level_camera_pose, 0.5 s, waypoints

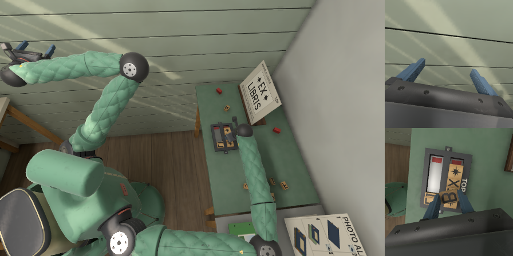R 272 995 466, -9 94 32, 89 -7 45, 41. L -703 601 740, 3 7 100, 99 10 -4, 110. Base. Camera 1947, 3 89 46, 100 -4 0
R568749367491594532589493545041 L324650435503507600599510496110 B500500500

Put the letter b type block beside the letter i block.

R554752368504594533599492513001
